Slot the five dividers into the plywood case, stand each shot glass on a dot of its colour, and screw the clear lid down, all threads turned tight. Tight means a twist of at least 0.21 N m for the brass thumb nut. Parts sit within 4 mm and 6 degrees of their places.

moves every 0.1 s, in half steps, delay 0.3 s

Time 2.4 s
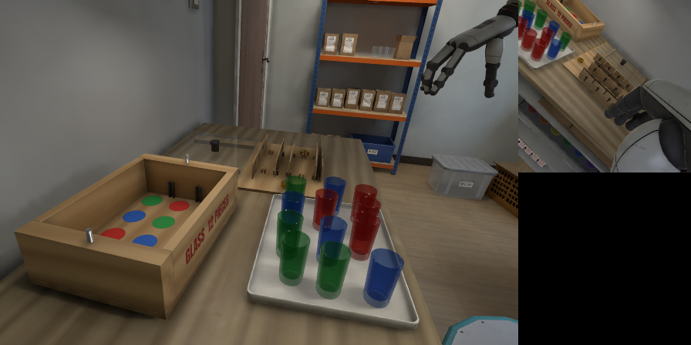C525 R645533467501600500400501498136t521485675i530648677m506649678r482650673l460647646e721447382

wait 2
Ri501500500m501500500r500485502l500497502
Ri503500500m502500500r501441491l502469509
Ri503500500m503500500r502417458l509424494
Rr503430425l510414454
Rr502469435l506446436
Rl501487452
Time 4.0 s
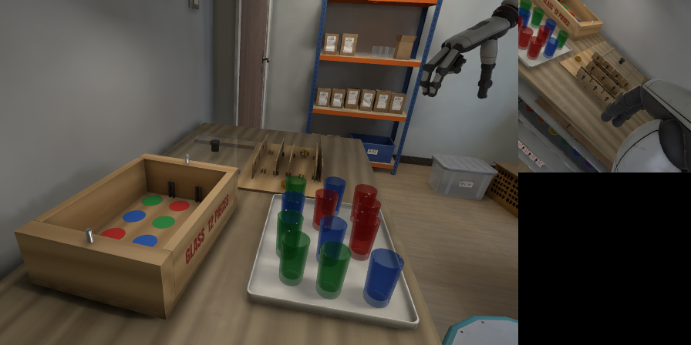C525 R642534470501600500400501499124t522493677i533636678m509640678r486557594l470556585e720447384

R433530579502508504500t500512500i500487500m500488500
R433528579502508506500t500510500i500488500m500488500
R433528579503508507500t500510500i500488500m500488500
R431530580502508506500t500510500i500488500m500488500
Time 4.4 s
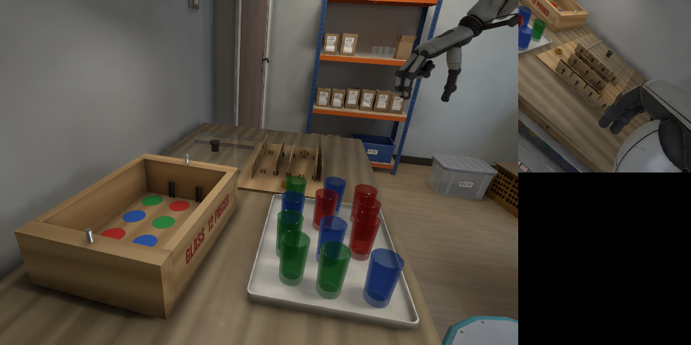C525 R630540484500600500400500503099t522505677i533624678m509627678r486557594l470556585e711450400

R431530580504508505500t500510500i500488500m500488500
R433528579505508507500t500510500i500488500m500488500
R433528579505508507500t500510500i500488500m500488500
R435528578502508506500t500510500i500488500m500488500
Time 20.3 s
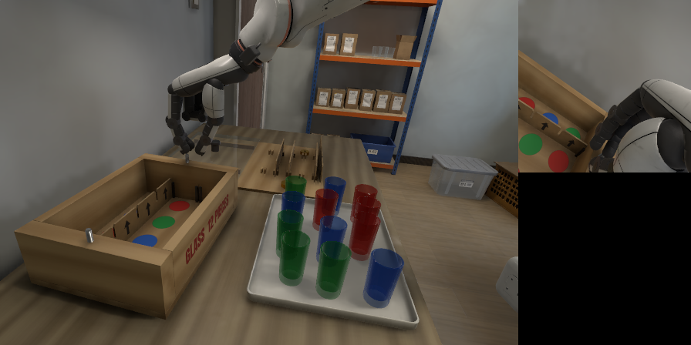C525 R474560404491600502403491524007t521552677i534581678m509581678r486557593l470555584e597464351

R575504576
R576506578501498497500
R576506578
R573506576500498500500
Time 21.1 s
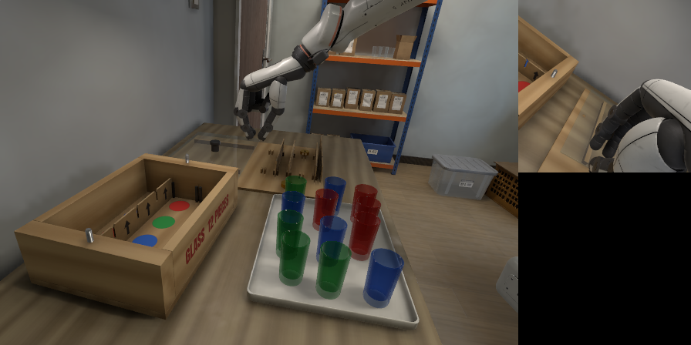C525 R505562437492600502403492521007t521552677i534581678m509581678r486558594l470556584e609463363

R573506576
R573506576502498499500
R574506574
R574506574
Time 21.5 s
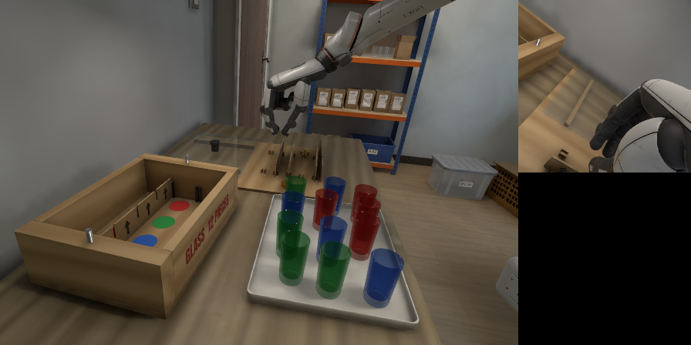C525 R523564456492600501402492520007t521552677i534581678m509581678r486558594l470556584e613466371

R575506576
R573508576500498500500
R573510576
R569516572
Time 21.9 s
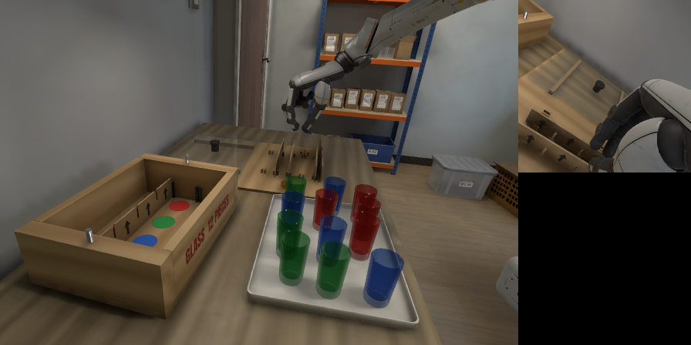C525 R538565471492600501402492519007t521552677i534581678m509581678r486558594l470556584e617472381

R552528550501500497500
R531538531
R511524511502500499500
R503506503
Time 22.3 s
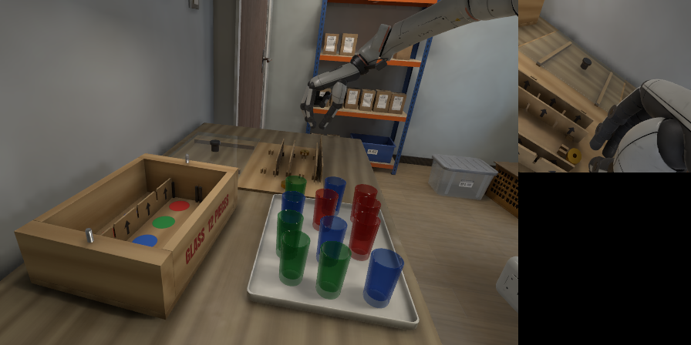C525 R554568488492600501402492518007t521552677i534581678m509581678r486558594l470556584e622482392

hold
hold
hold
hold
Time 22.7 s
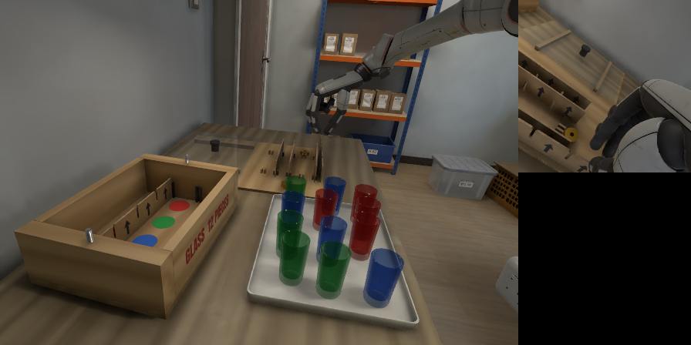C525 R560574494492600501402492517007t521552677i534581678m509581678r486558594l470556584e623486396

R499498496
R498498494
hold
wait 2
R501518497
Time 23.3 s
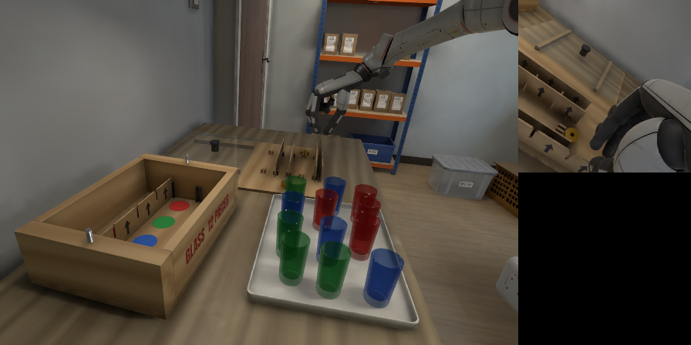C525 R560574494492600501402492518007t521552677i534581678m509581678r486558594l470556584e623486395

R503538497500498500500
R503544497
R501534497
R499518498
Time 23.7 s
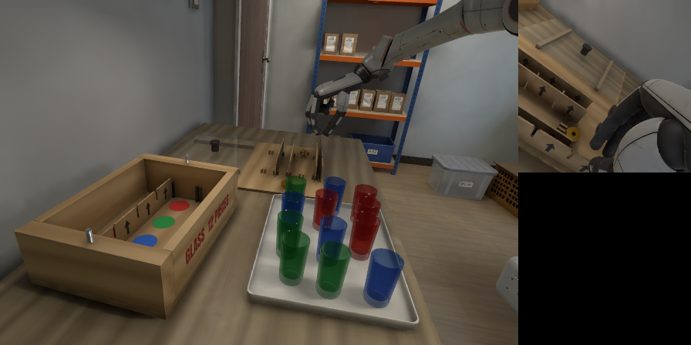C525 R560576494493600501402492517007t521552677i534581678m509581678r486558594l470556584e623486396

hold
hold
hold
R501498497t500505500i500495500m500496500
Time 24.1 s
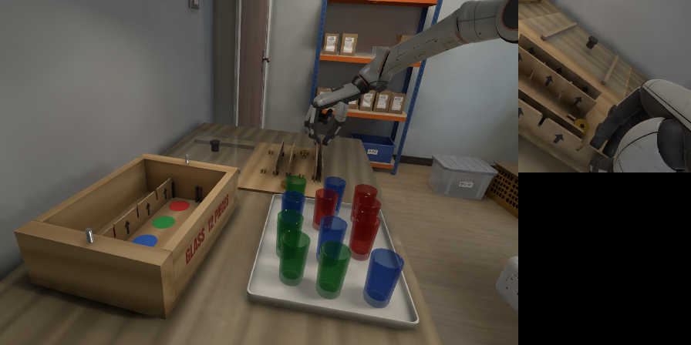C525 R560583494492600501402492517007t521552677i534581678m509581678r486558594l470556584e623489397

hold
Rt500505500i500495500m500495500
Rt500501500i500499500m500499500
Rt500506498i499497499m500498499r500500499l500500499
Rt501512496i499495498m500496498r500500496l500500496
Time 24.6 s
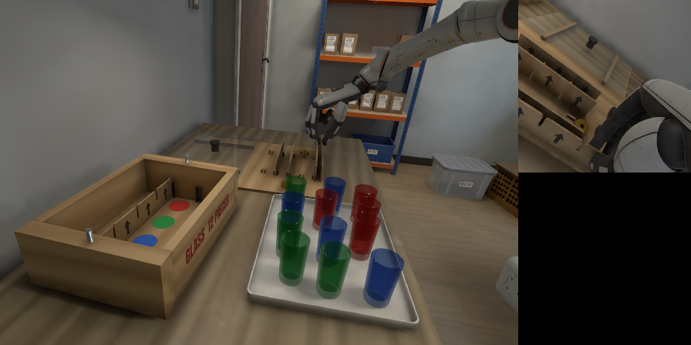C525 R560583494492600501402492517001t521555677i534577678m509578678r486558594l470556584e623488397

Rt501516494i498493497m499494496l501500496
Rt501514495r500500496l501501496
R501484497t501515495i498492497m499493497r500500496l501501496
R501460497t502514495r500500496
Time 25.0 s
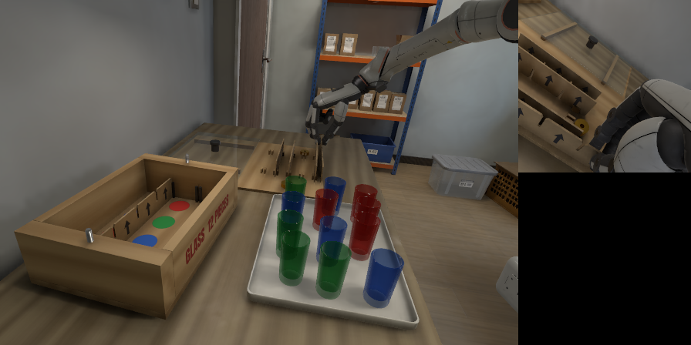C525 R560583494492600501402492517000t521557677i534576678m509577678r486558591l470556582e623488397

R501430497r500501496l500501497
R499406498r500501496l500501497
R491400488
R476404473r499501496l500501497
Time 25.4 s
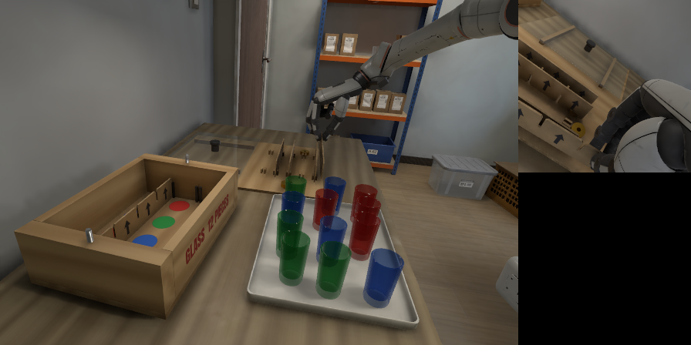C525 R560577494492600501402492517000t521557676i533576678m508577677r486557586l470557577e623487396

R460422453500498500500
R443444437500496500500
R432470426r500502498l500501499
R429486423497496499500
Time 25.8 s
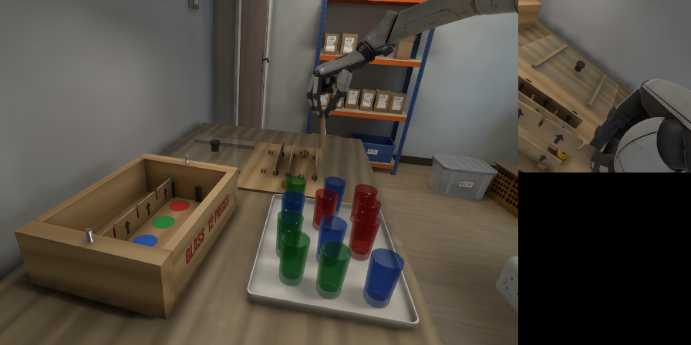C525 R556557490492600502402492517000t521557676i533576678m508576677r486559582l470558574e623480391

R428494421
R429496423498496501500
R427496419
R430496422501498502500
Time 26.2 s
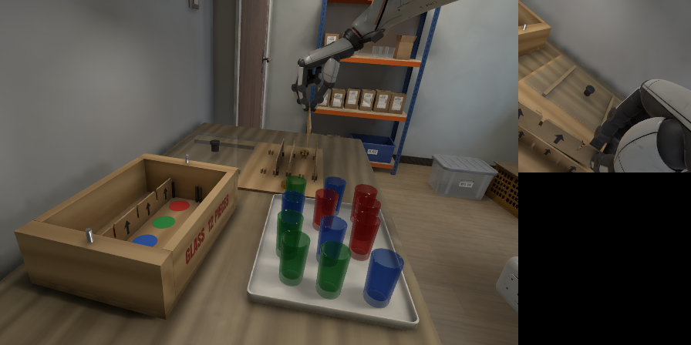C525 R543551476493600501401493514000t521557676i533576678m508576677r486560580l469559572e619471381

R430498420501496502500
R428498421
R429498423498496501500
R430496422
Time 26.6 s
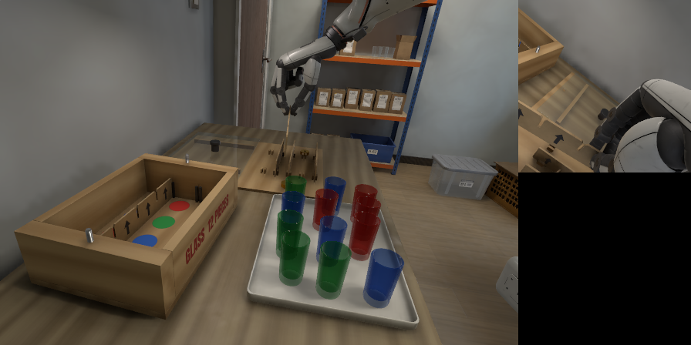C525 R525551457492600501401492512000t521557676i533576678m508576677r486560580l469560572e615466372

R430496420500498500500
R430496420501496502500
R429498418
R430498422
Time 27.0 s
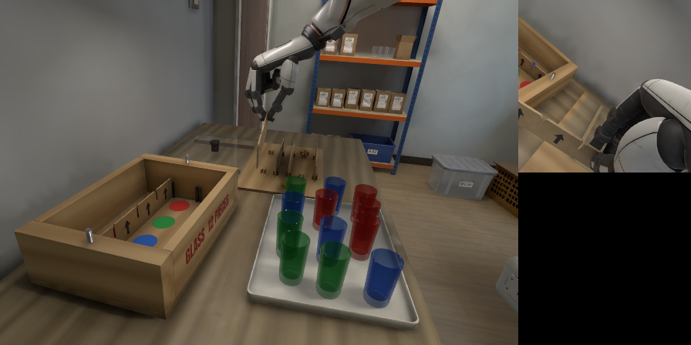C525 R509551440493600500401493510000t521557676i533576678m508576677r486560580l469560572e610463365

R430496422500496500500
R430496422
R430496422499496503500
R430496420
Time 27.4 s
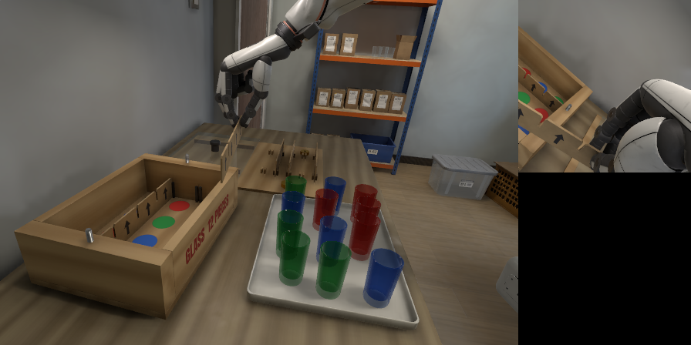C525 R493551423493600500401493508000t521557676i533576678m508576677r486560580l469560572e606462359

R430498422501498502500
R431502424501496502500
R446512440
R471530464
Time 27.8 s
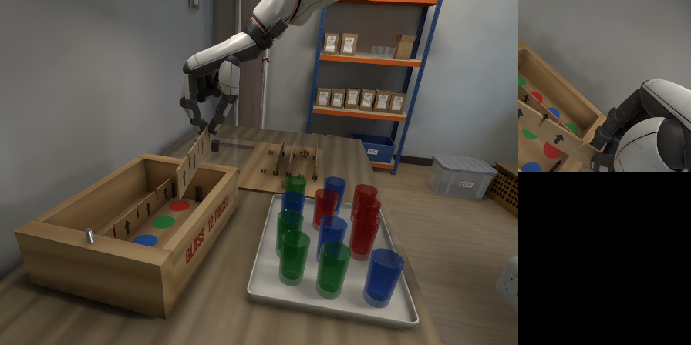C525 R476550406493600500400493505000t521557676i533576678m508576677r486560580l469560572e599464354

R490532487
hold
hold
R504498500
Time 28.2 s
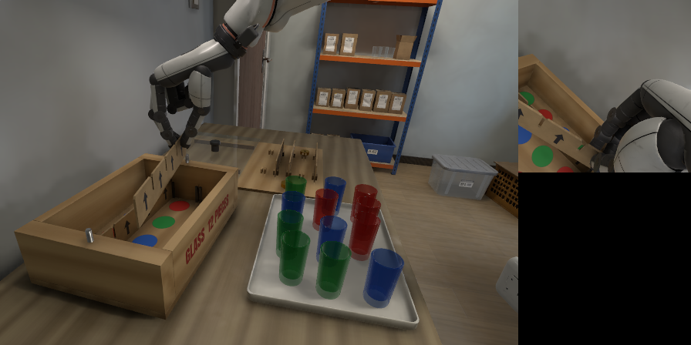C525 R466555395493600500400493503000t521557676i533576678m508576677r486560580l469560572e593467351

hold
R504508500498500501500
R506522500
R510534498498506501500
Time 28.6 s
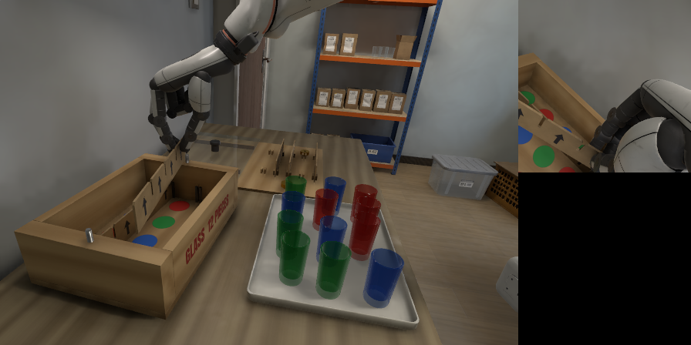C525 R466556395492600500400492504000t521557676i533576678m508576677r486560580l469560572e592467351

R514536499498514501500
R518534497498520501500
R524530495500526500500
R522524496502524499500
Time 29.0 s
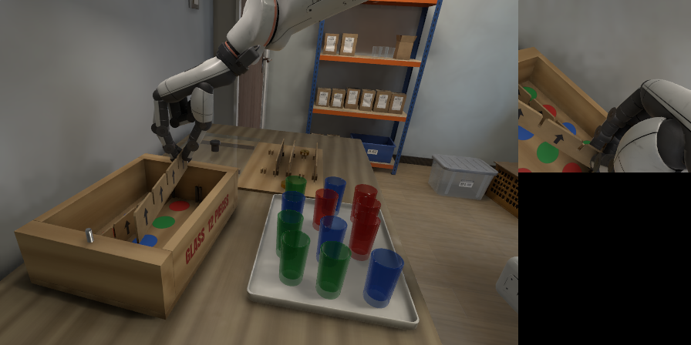C525 R467561395492600499400492505000t521557676i533576678m508576677r486560580l469560572e592468352

R516520496502514499500
R507512497500506500500
R504504499
R502498499502500499500
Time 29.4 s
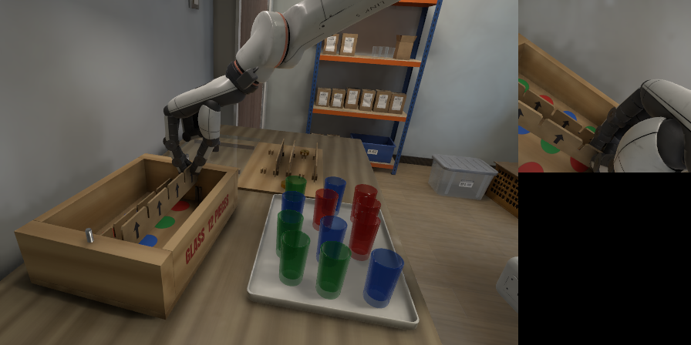C525 R471568395492600500403492522000t521557676i533576678m508576677r486560580l469560572e594465349

hold
hold
hold
hold
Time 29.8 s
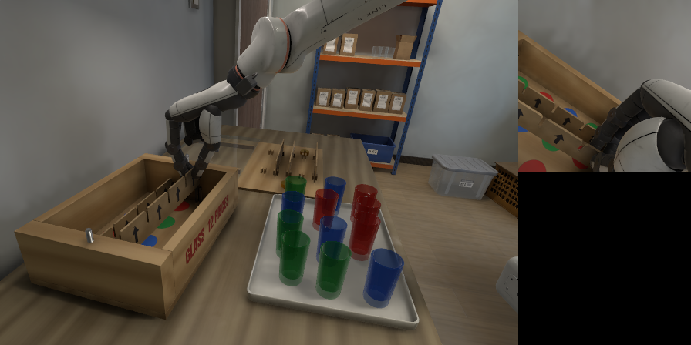C525 R472570394492600500404492525000t521557676i533576678m508576677r486560580l469560572e594465348

hold
R503498501
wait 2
R502502499
R502506499
R502510499
R502508499
R504504499
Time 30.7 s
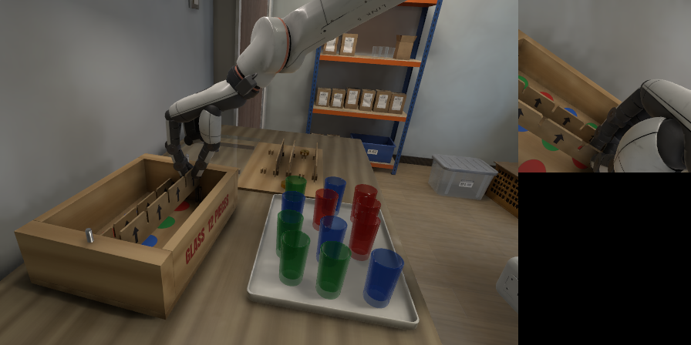C525 R472570394492600501403492525000t521557676i533576678m508576677r486560580l469560572e594465348

hold
hold
hold
R502510499
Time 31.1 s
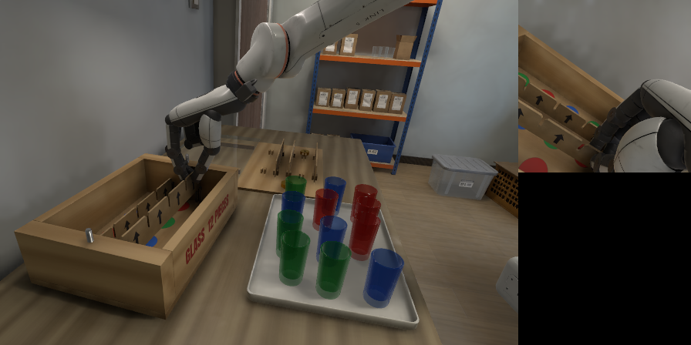C525 R472573394492600501403492525000t521557676i533576678m508576677r486560580l469560572e594465349

R502522499
R502528499
R502526499t501514496r499501499
R502524499
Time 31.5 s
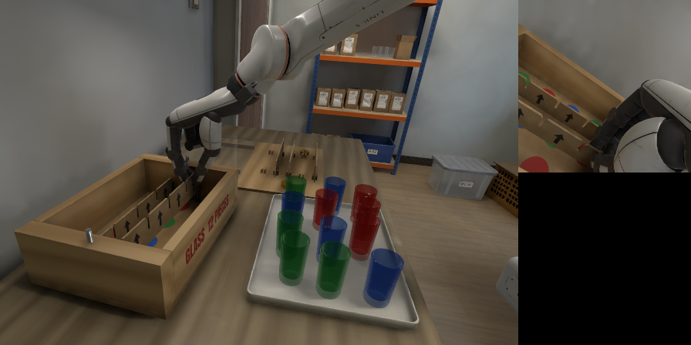C525 R472573394492600501403492525000t521557676i533576678m508576677r486560580l469560572e593466349

R502522499
R502512499
hold
hold
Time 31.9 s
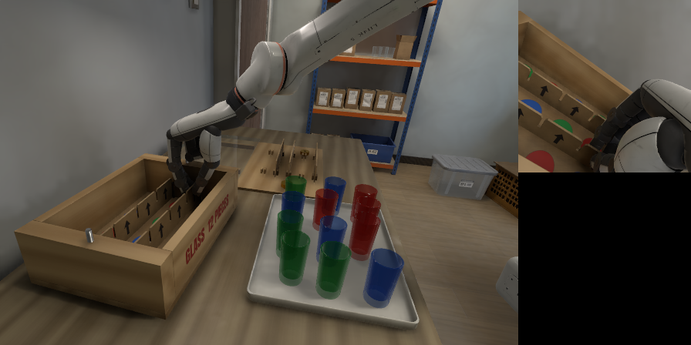C525 R472580394492600501403492525000t521557677i533576678m508576678r485561579l469560572e591467350

hold
Rt501510497i499494498m500495498
Rt500504499i500498499m500498499
Rt500499500i500501500m500501500
Rt500499500i500501500
Rt500498500i500502500m500502500
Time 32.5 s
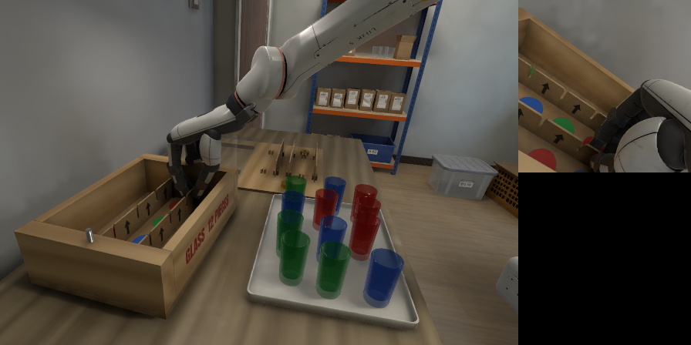C525 R472582394492600501403492525000t521557677i534576678m509577678r485561579l469560572e591468350

Rt500498500i500502500m500502500
Rt500497500i500503500m500503500
Rm500501500
hold
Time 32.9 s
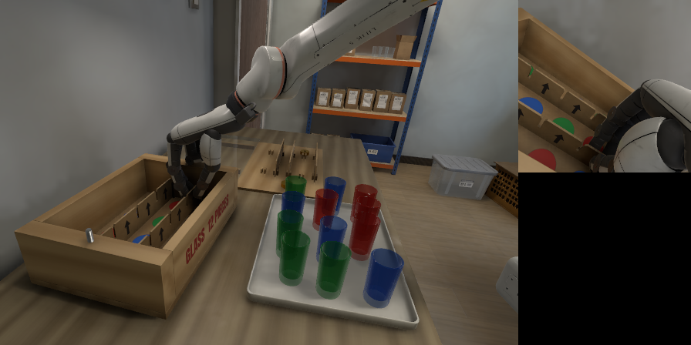C525 R472581394492600501403492525003t521554677i534578678m509579678r485561579l469560572e591468350

Rr501500500l499500500
R502494499r501499502l499499502
R502474499
R502450499r500499502
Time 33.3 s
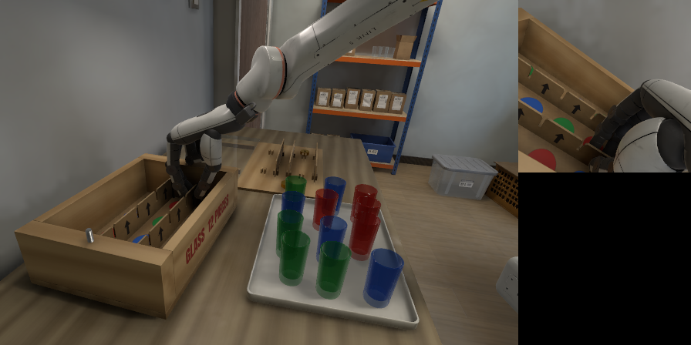C525 R472581394492600501403492525007t521552677i534581678m509580678r485561579l469560572e591468350

R503422501r499500501l501499501
R509408505m500501500r499500504l502498505
R531422524498500501500r500499506l501500505
R556450544496498500500r500499504l502499506
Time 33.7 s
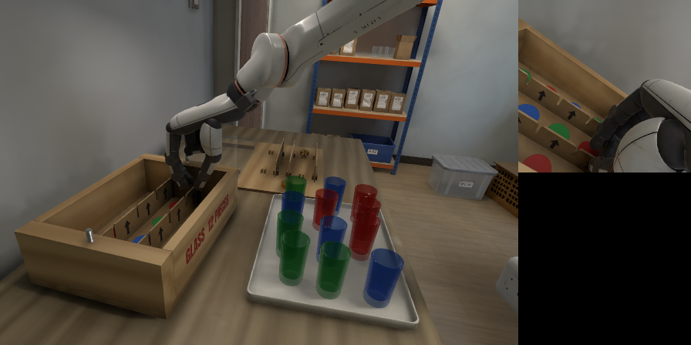C525 R472574394492600501403492525007t521552677i534581678m509580678r486560581l467559574e593466349

R571476560496498500500r500500503l501499505
R579492568496498500500r500500503l501498504
R580502567494498500500l501499503
R581502569496498500500r500500503
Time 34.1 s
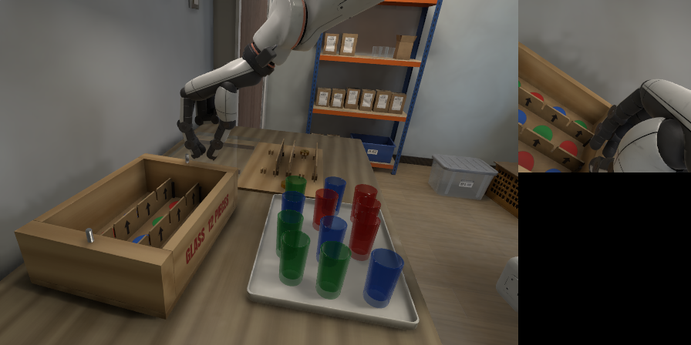C525 R480560401491600499403492525008t521552677i534581678m509581678r486559587l469557580e601461348

R580504567496498500500r500500503l500500501
R580504565496498500500l500500501
R580508567496498500500r500499502
R580510565496498500500
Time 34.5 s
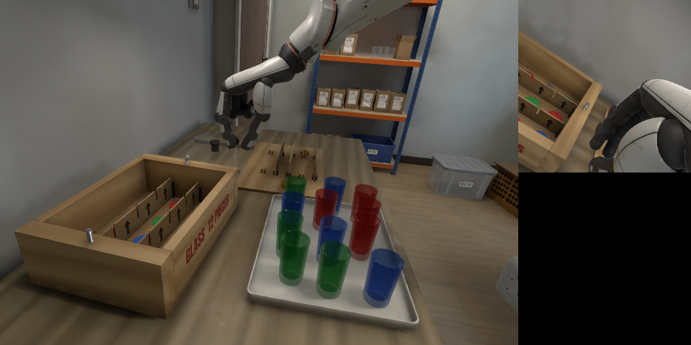C525 R495560414491599496403492524008t521552677i534581678m509581678r486559590l470556584e608459353

R580512565496498500500r500499501
R578510566497498499500r500499501
R578510568497498499500
R578510566496498500500
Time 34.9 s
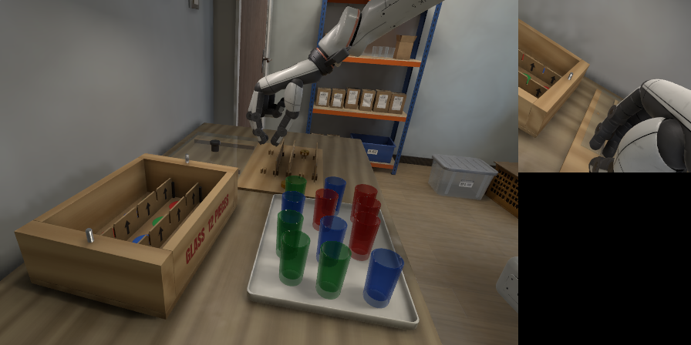C525 R515562430490599492403492522008t521552677i534581678m509581678r486558593l470555585e613459359

R577510564496498500500
R577512564497498499500
R577514564497498499500
R574520561496498500500
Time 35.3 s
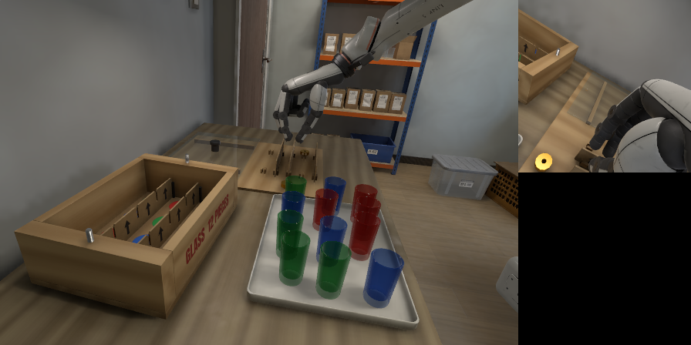C525 R532565445489599489403492521008t521552677i534581678m509581678r486557594l470555585e617462367

R553532541
R531540524
R512526508
hold
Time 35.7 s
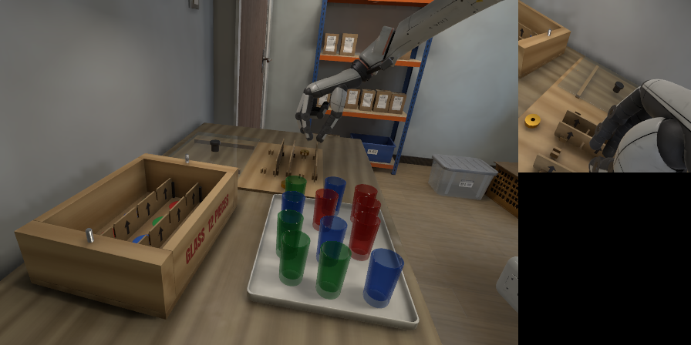C525 R548569459489598486402492520008t521552677i534581678m509581678r486557594l470555585e621467376

hold
hold
R499498498500498500500
hold
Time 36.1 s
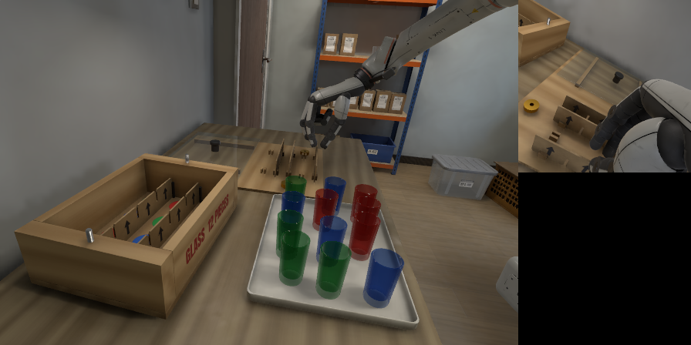C525 R551574461489598486402492519008t521552677i534581678m509581678r486557594l470555585e622470380

R501510497
R498528494
R498540494
R499536496
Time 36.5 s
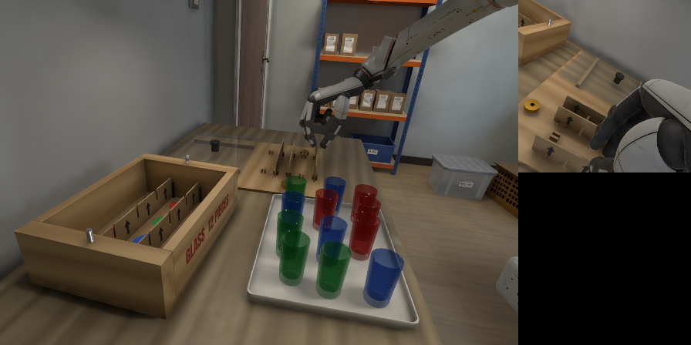C525 R551574461489598486402492519008t521552677i534581678m509581678r486557594l470555585e622470380

R502526499
hold
hold
R499496498
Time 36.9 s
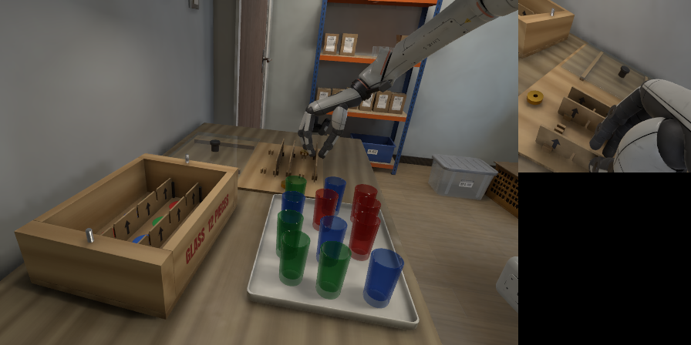C525 R550582460490598486402492519008t521552677i534581678m509581678r486557594l470555585e621472383

hold
hold
hold
hold
